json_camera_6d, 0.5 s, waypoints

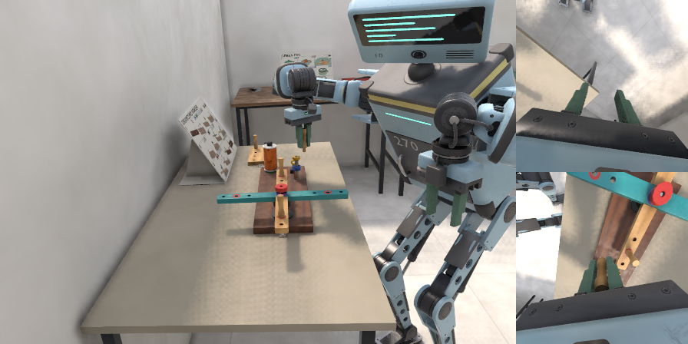R 151 -94 1261, 8 92 38, -89 24 -40, 17. L 377 86 782, 7 92 38, 45 31 -84, 48. Base. Camera 617, -7 -92 -38
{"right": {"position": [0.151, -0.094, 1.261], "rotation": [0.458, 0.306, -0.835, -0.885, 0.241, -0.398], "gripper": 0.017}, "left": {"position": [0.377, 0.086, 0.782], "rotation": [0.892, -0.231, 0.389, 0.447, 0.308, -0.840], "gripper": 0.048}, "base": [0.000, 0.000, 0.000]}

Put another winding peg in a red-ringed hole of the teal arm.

{"right": {"position": [0.197, -0.017, 1.159], "rotation": [0.458, 0.304, -0.835, -0.886, 0.236, -0.400], "gripper": 0.000}, "left": {"position": [0.377, 0.086, 0.782], "rotation": [0.892, -0.231, 0.390, 0.447, 0.309, -0.840], "gripper": 0.048}, "base": [0.000, 0.000, 0.000]}
